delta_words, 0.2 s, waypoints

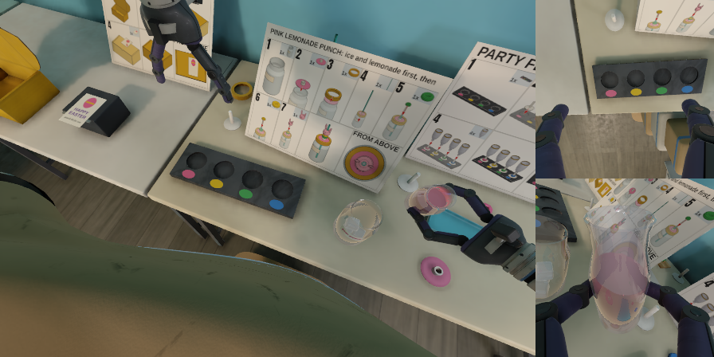R 333 450 188, -48 35 80, 71 -38 59, 49, tips 0 -38 145, 0 28 146. L -145 313 368, 0 100 0, 93 0 -37, 126, tips 0 75 146, 0 -74 147. Base. Camera 582, 0 88 47, 100 0 0

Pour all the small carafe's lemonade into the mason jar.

R right 1 up 2 away 3 tipaway 1 cw 1 tipright 1 close 15t500532491i500457479 L right 0 B500500500
